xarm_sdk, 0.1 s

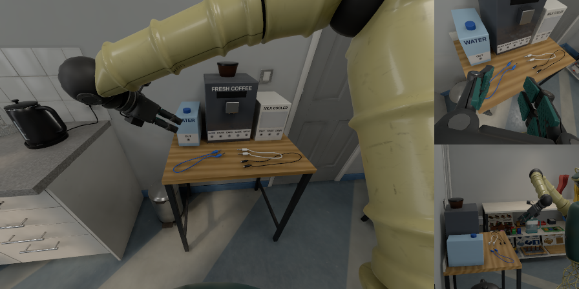R 591 167 318, 64 -36 -68, -56 -82 -10, 56. Camera 138 0 541, 82 0 -57, 1 -100 0
arm.set_servo_cartesian([591.0, 166.7, 318.5, -171.3, -46.7, -40.8])
arm.set_gripper_position(423)

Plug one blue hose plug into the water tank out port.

arm.set_servo_cartesian([624.4, 144.7, 288.3, -173.3, -46.6, -43.8])
